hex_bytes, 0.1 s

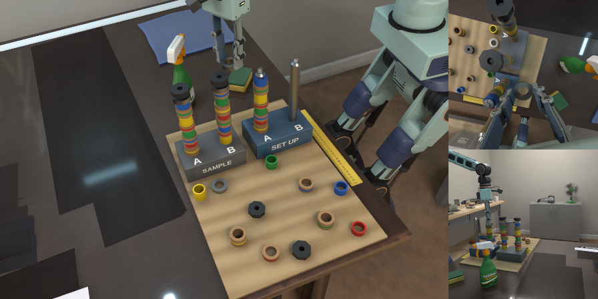R -30 561 826, -1 100 -1, -75 0 66, 42. Camera 834, -6 74 68, 100 8 0

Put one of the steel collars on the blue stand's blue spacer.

7C970475C8098028EFBC9
